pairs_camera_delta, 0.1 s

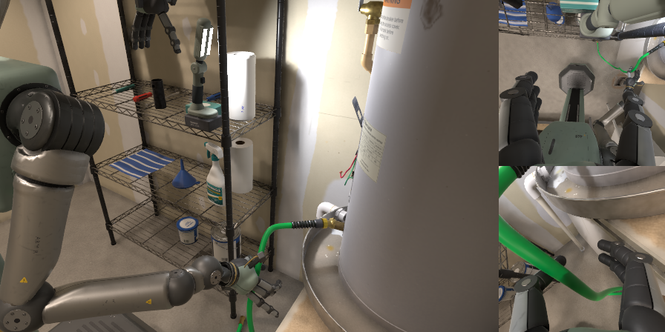R 48 318 920, 64 29 71, 42 64 -64, 50, tips 0 -34 145, 23 32 147, 0 34 147, -23 97 134. L -265 -350 937, 0 88 48, 83 27 -49, 126, tips 0 76 145, 23 -74 147, 0 -74 147, -23 -74 147. Camera 1355, 0 -88 -48

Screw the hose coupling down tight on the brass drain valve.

R: position x=-1 y=+11 z=+21 rotation rx=+0.5 ry=+4.2 rz=+1.0 grip=+23 thumb thumb_x=+0 thumb_y=-20 thumb_z=-3 index index_x=+0 index_y=+5 index_z=+0 middle middle_x=+0 middle_y=+4 middle_z=+0 ring ring_x=+0 ring_y=+6 ring_z=-5 | L: position x=+0 y=+0 z=+0
